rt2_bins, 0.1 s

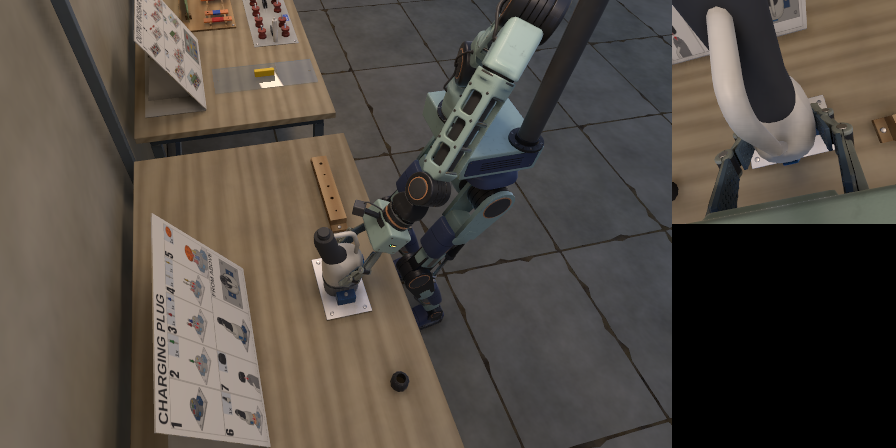R 453 336 100, 55 -5 -84, 0 -100 5, 73. Base. Camera 646 880 999, -18 -58 -79, -97 24 4

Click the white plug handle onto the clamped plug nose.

0 127 128 127 129 126 128 137 128 128 128
